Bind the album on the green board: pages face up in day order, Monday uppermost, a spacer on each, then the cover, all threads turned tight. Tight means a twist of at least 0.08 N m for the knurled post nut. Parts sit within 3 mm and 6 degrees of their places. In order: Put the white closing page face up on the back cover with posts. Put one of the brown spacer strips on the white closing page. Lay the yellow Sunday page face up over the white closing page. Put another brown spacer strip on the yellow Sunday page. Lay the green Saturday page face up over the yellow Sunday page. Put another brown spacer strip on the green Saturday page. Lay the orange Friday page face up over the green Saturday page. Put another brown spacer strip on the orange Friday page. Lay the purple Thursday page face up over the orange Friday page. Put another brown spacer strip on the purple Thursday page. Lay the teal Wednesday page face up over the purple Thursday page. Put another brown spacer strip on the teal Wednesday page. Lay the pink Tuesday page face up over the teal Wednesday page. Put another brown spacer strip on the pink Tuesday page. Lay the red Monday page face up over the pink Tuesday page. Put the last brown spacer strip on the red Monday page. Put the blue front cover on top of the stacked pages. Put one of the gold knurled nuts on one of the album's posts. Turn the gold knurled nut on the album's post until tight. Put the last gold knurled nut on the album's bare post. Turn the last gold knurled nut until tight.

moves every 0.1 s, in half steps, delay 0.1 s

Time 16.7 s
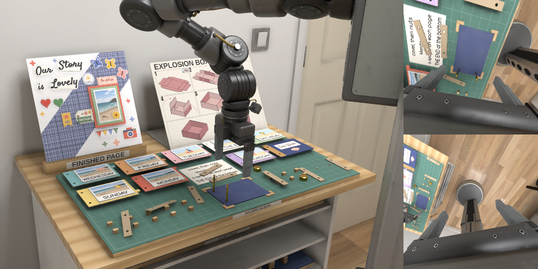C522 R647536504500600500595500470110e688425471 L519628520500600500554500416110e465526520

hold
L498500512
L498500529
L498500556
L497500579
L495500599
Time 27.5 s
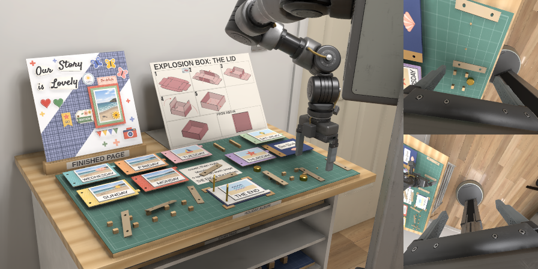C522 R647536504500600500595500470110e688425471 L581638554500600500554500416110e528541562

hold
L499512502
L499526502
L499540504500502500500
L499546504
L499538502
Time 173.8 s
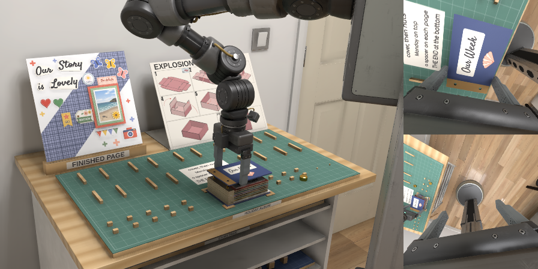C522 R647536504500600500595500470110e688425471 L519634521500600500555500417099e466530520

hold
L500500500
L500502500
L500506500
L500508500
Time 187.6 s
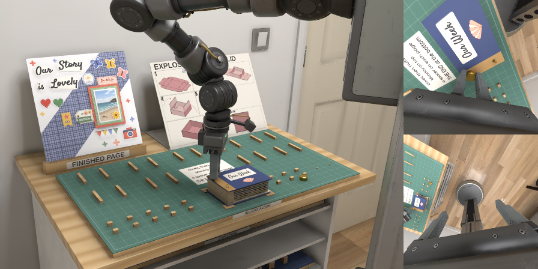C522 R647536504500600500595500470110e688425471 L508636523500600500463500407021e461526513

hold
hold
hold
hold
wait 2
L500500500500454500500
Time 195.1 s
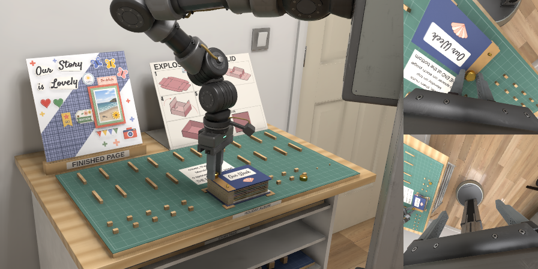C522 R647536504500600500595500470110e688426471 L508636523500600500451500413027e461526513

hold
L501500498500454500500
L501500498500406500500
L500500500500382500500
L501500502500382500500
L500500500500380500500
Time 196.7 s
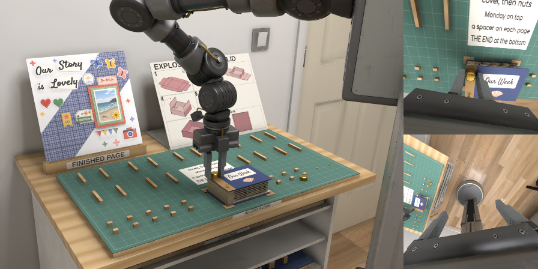C522 R647536504500600500595500470110e688425471 L508636523500600500581500559027e461526512

L500498500500382500500
L500500500498382499500
L500500500498380499500
L500500500500380500500
L500498500500380500500
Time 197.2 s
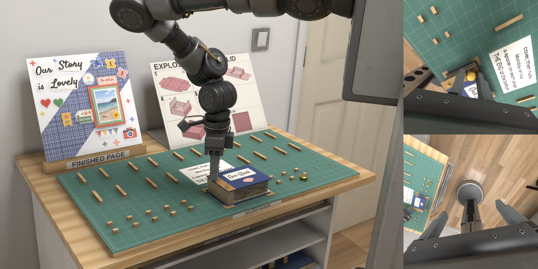C522 R647536504500600500595500470110e688425471 L508636523500600500490500599027e461526512

L500500500500382500500
L500500500500382500500
L502500501500382500500
L500500500498380499500
L500500500498382499500
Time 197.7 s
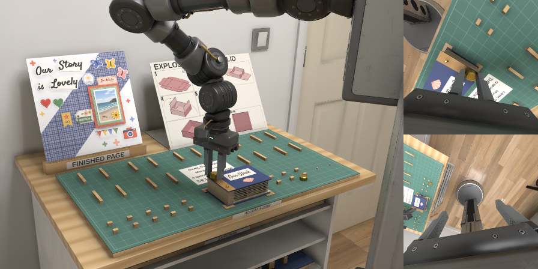C522 R647536504500600500595500470110e688425471 L508636523500600500409500541027e461526512

L500500500500388500500
L501498498500428500500
L501498498500470500500
hold
L500500500500500500485
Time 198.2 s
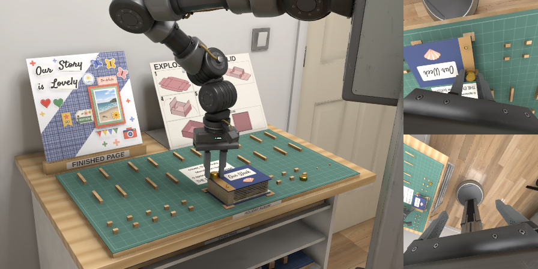C522 R647536504500600500595500470110e688425471 L508636523500600500402500479027e461526512

hold
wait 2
L500500500
hold
hold
L500500500500546500500e502496507
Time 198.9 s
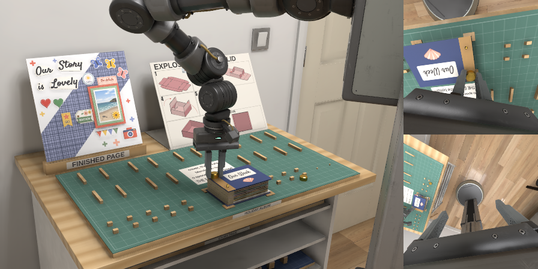C522 R647536504500600500595500470110e688425471 L508636523500600500402500479021e461526512

L500500500500594500500
L500500500500618500500
L500500500500618500500
L500500500500620500500
L502500499500618500500
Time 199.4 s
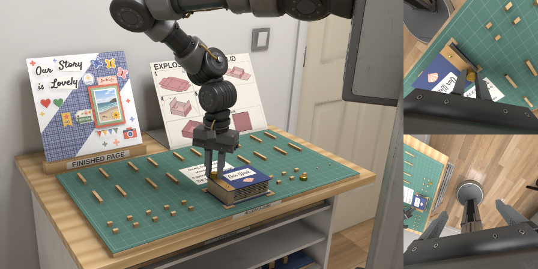C522 R647536504500600500595500470110e688426471 L508636523500600500418500557021e461526512

L502500499500620500500
L502500499500620500500
L500500500500620500500
L501500498501620498500
L501500498501618498500
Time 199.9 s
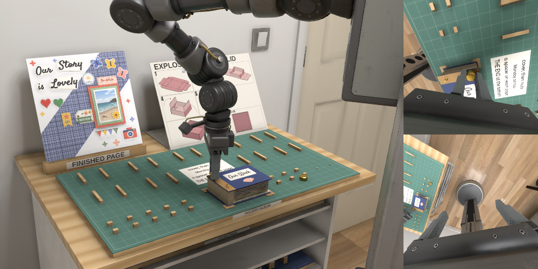C522 R647536504500600500595500470110e688426471 L508636523500600500509500600021e461526512

L501500498500618500500
L500500500500620500500
L500500500500620500500
L500500500500620500500
L500500500502618501500
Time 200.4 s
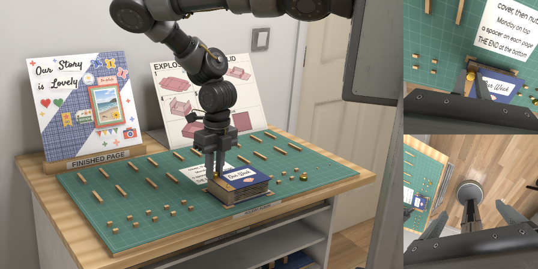C522 R647536504500600500595500470110e688426471 L508636523500600500591500542021e461526512

L500500500500618500500
L500500500500618500500e501496504
L500500500500620500500
L500500500500620500500
L500500500500618500500
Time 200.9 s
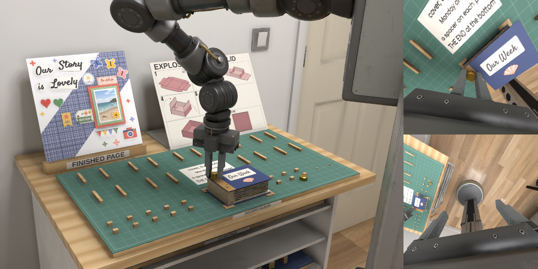C522 R647536504500600500595500470110e688425471 L508636523500600500582500443021e461526513

L500500500500620500500
L500500500500620500500
L500500500500618500500
L500500500500618500500
L500500500500612500510
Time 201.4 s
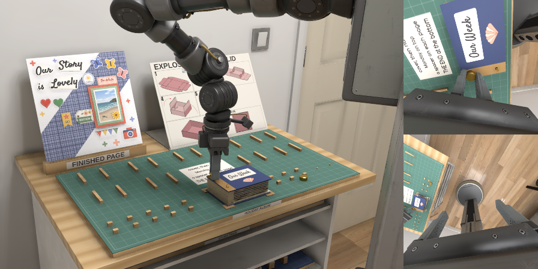C522 R647536504500600500595500470110e688425471 L508636523500600500492500400021e461526512

L500500500500572500506
L500500500500530500500
hold
hold
hold
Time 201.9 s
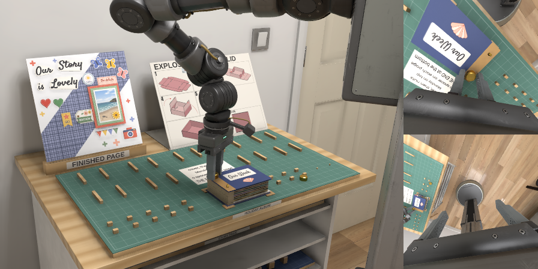C522 R647536504500600500595500470110e688425471 L508636523500600500451500413027e461526512

hold
hold
L500500500500454500500
L500500500500406500500
L500500500500382500500
L500500500500382500500
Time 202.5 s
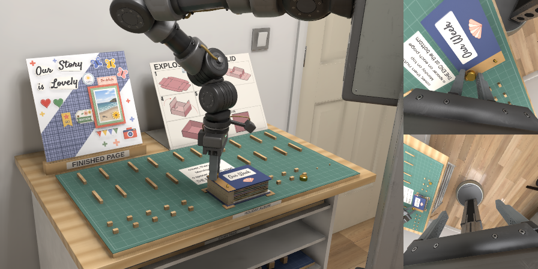C522 R647536504500600500595500470110e688425471 L508636523500600500500500400027e461526512

L500500500500382500500e501496504
L500500500500382500500
L502500501500380500500
L501500498500380500500
L501500498500380500500
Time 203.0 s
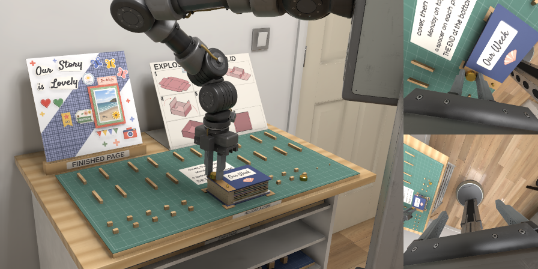C522 R647536504500600500595500470110e688425472 L508636523500600500587500450027e461526513

L500498500500382500500
L500500500500382500500
L500500500500382500500
L500500500500382500500
L500498500500380500500
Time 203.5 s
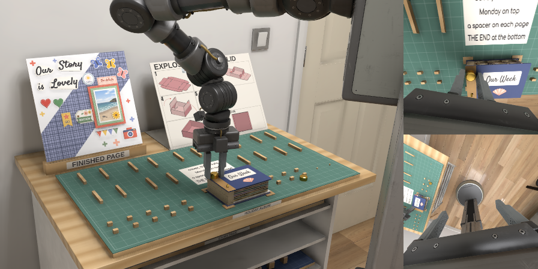C522 R647536504500600500595500470110e688425472 L508636523500600500587500549027e461526512

L500500500500380500500
L500500500500380500500
L500500500500380500500
L501498498500382500500
L501500498500382500500e503498505
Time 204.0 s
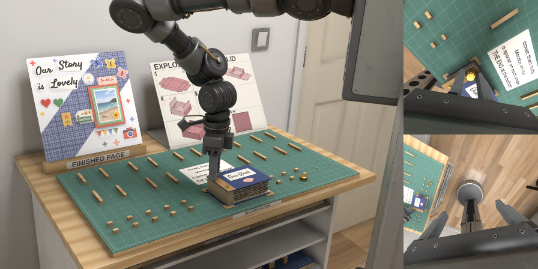C522 R647536504500600500595500470110e688425472 L508636523500600500501500600027e461526512

L502500501500380500500
L501500502500380500500
L500500500498380499500
L501500498498382499500
L501500498500382500500
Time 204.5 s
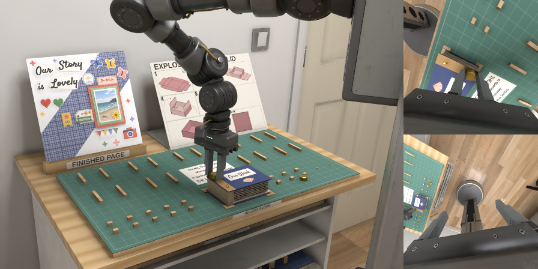C522 R647536504500600500595500470110e688425471 L508636523500600500414500550027e461526512

L500498500500382500500
L500498500500390500500
L500500500500428500500
L500500500500470500500
L500500500500494500500
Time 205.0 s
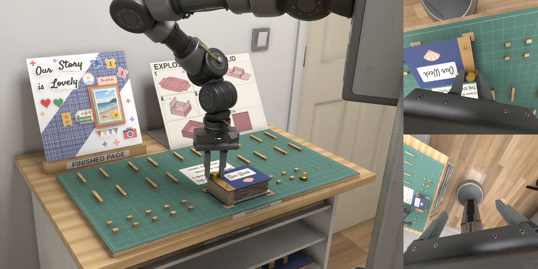C522 R647536504500600500595500470110e688425471 L508636523500600500402500479027e461526512

L500500500500500500485
hold
hold
hold
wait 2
L500500500500546500500
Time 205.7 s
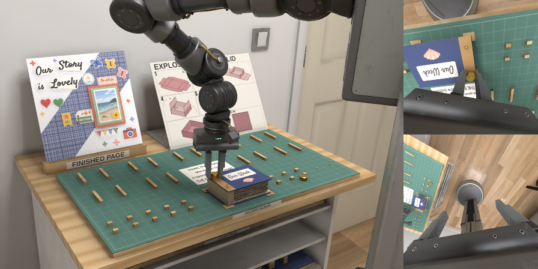C522 R647536504500600500595500470110e688425471 L508636523500600500402500479021e461526512

L500500500500592500500
L500500500500616500500
L500500500500620500500
L500500500500620500500
L500500500500620500500
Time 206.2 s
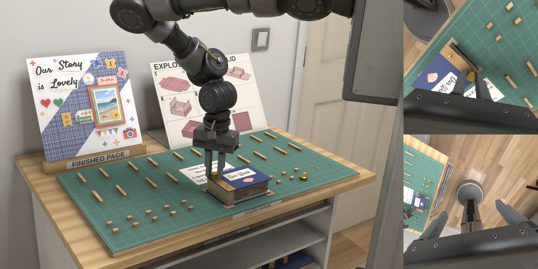C522 R647536504500600500595500470110e688425471 L508636523500600500418500558021e461526512

L500500500500618500500
L500500500500618500500e503498505
L500500500500618500500
L500500500500620500500
L500500500500620500500
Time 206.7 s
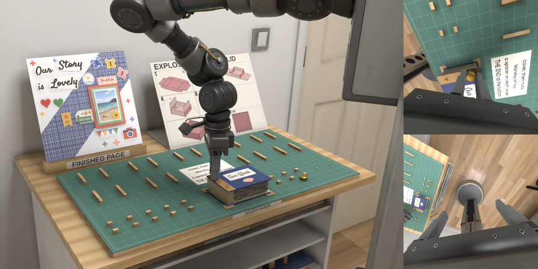C522 R647536504500600500595500470110e688425471 L508636523500600500509500600021e461526513

L500500500500618500500
L500500500500620500500
L500500500500618500500
L500500500500620500500
L500500500500618500500
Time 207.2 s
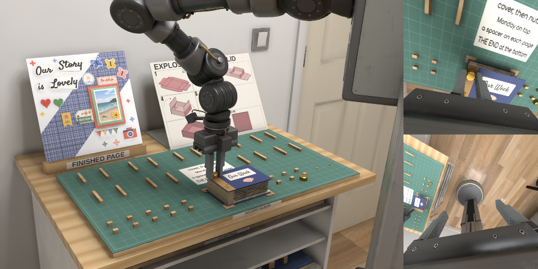C522 R647536504500600500595500470110e688425471 L508637523500600500591500542021e461526512

L500500500500618500500
L500500500500618500500
L502500501500620500500
L502500501500620500500
L502500501500618500500e499496504
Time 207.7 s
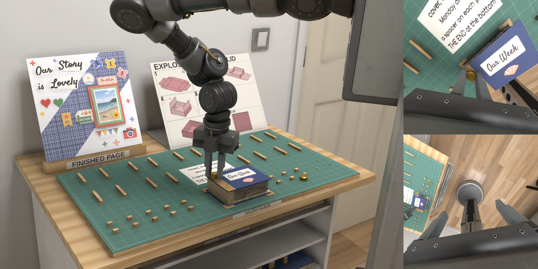C522 R647536504500600500595500470110e688425471 L508637523500600500582500443021e461527512

L501500498500618500500
L501500498500618500500
L501500498500618500500
L501500498500620500500
L501500498500612500510
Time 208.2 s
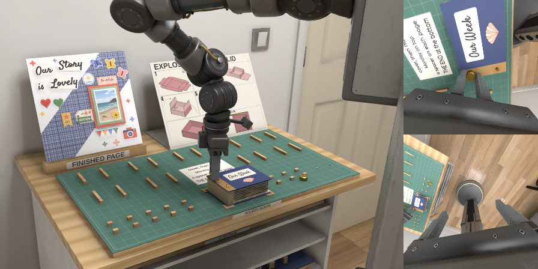C522 R647536504500600500595500470110e688425471 L508637523500600500492500400021e461526513

L501500498500574500506
hold
L502500501500504500500
hold
hold
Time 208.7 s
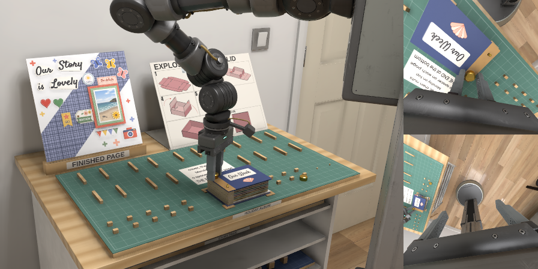C522 R647536504500600500595500470110e688425471 L508637522500600500451500413027e461526513

hold
hold
L500498500500454500500
L500498500500408500500
L500500500500384500500
L500500500500380500500
